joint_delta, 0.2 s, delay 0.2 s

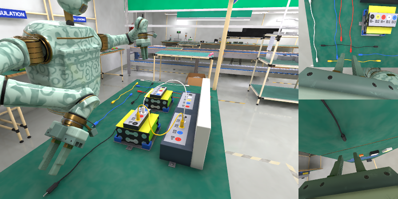R joints 96 68 -111 119 109 -147 28, 395 -483 80, -6 -77 -64, 100 -8 0, 32. L joints 98 82 -62 132 148 -128 86, 369 343 250, 14 -3 -99, -20 -98 0, 23. Torso joints 267. Base. Camera 752 -695 431, -29 86 -41, 95 32 1

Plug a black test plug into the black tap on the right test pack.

R478501509490468525478500 L501498498498503496504500 B500500500
